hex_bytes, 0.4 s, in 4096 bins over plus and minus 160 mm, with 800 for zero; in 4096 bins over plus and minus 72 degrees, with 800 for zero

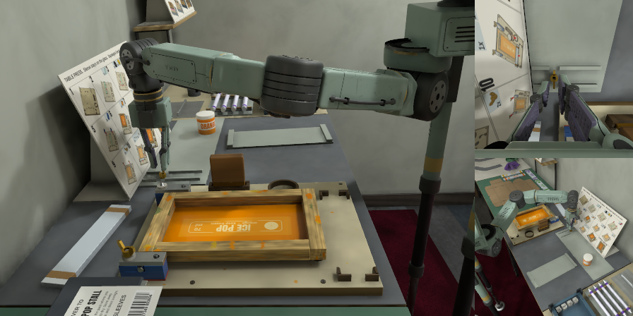R -215 398 875, 0 100 0, 100 0 -7, 16. Base. Camera 454, -3 42 91, 100 7 0

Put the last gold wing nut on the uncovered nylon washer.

7F77FE811800800800DD7800800800
